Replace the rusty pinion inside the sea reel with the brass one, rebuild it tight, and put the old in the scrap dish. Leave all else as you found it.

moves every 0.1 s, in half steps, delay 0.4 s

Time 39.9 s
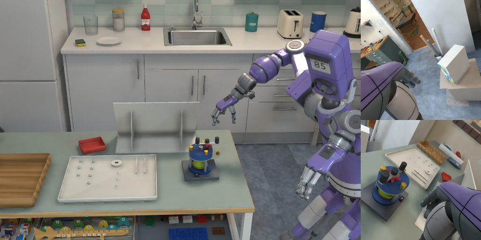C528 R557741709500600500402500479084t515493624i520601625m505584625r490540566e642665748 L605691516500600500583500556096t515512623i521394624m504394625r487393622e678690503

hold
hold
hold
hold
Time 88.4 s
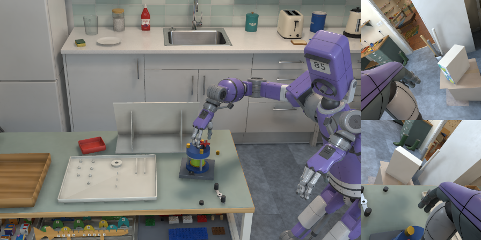C528 R530742667501600500434501425073t515503624i524590625m506591625r490541566e597707736 L605691516500600500583500556096t515512623i521394624m504394625r487393622e678690503

hold
R500500500
hold
hold
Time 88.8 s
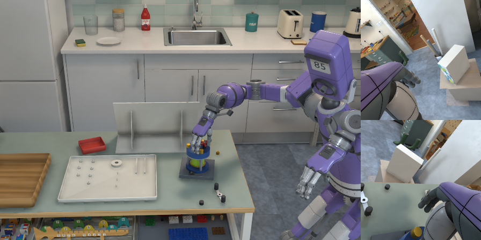C528 R530750664500600500434501425073t515503624i524590625m506591625r490541566e597710735 L605691516500600500583500556096t515512623i521394624m504394625r487393622e678690503

R502500505
R504500511
R506500519
R506500523
R501500530t499497500
R495500531t499496500
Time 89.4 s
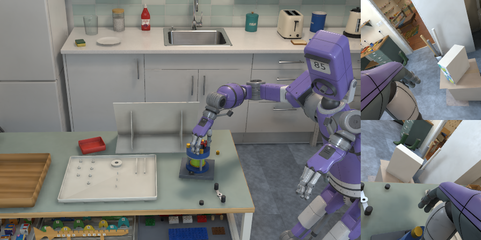C528 R530750664500600500434500425073t515503624i524590625m506591625r490541566e597710735 L605691516500600500583500556096t515512623i521394624m504394625r487393622e678690503

R484500532t498496499
R474500525t497497499
R466500514500500500500t496498499
R466500501
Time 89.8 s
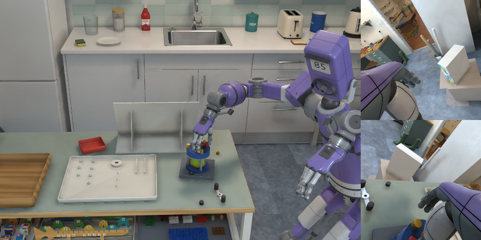C528 R531750669500600500434500425070t517505625i524590625m506591625r490541566e600708738 L605691516500600500583500556096t515512623i521394624m504394625r487393622e678690503

R467500490t496501500
R472500479t496502500
R481498470t497503500
R490500466t499504501
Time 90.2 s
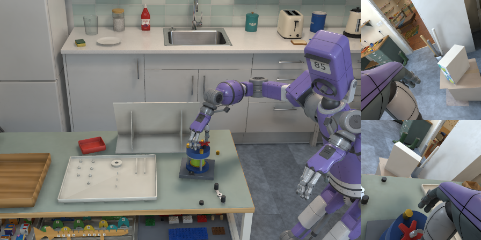C528 R526750674501600500434500425075t517500624i524590625m506591625r490541566e599708738 L605691516500600500583500556096t515512623i521394624m504394625r487393622e678690503

R502500465t501505501
R514500467
R527500473t504506501
R533500483t505504501
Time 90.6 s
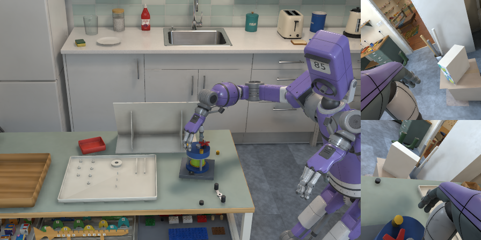C528 R521750671500600500434500425076t512499624i524590625m506591625r490541566e594711733 L605691516500600500583500556096t515512623i521394624m504394625r487393622e678690503

R535500497t506501500
R534500508t506498500
R529500519t505497500
R520500528t503495500
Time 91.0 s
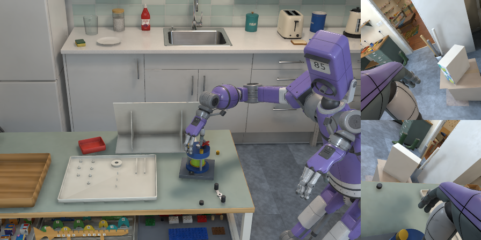C528 R523750664500600500434500425071t510504624i524590625m506591625r490541566e593712731 L605691516500600500583500556096t515512623i521394624m504394625r487393622e678690503

R510500534t501494499
R499500538t499493499
R486500533t498493499
R476500526t496494499
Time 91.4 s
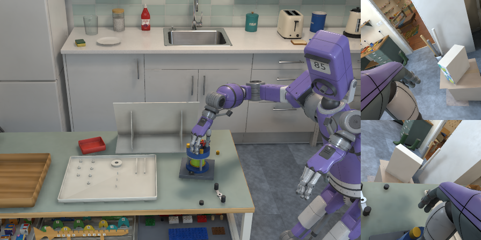C528 R530750665500600500434500425067t516508625i524590625m506591625r490541566e597710735 L605691516500600500583500556096t515512623i521394624m504394625r487393622e678690503

R470500516
R466500505t495498500
R466500492t495501500
R469500482t495503501
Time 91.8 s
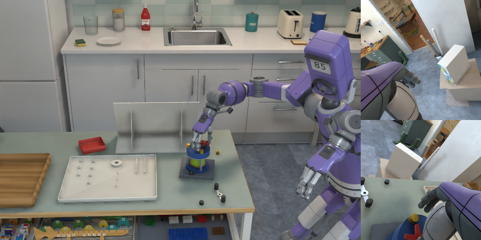C528 R530750671500600500434500425071t519504624i524590625m506591625r490541566e601707739 L605691516500600500583500556096t515512623i521394624m504394625r487393622e678690503

R478500473t496505501
R488500467t497506501
R500500464t499507501e487502487
R511500465t501507501
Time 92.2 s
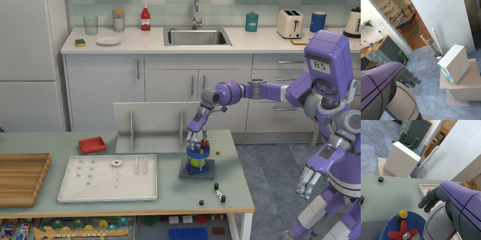C528 R523750673501600500434500425078t517497624i524590625m506591625r490541566e597710736 L605691516500600500583500556096t515512623i521394624m504394625r487393622e678690503

R522498473t504506500
R532500480t505505500
R534500495t506503500
R535500506t506499500
